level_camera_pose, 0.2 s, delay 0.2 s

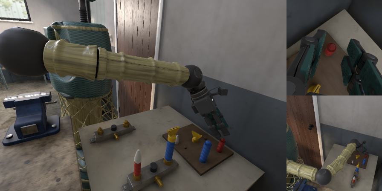R 310 315 422, 57 78 -26, -42 1 -91, 37. Base. Camera 434, 2 41 91, 100 -5 0
R577579355557578474458501409037 B500500500

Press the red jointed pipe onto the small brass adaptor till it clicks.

R579580355558577473458499409037
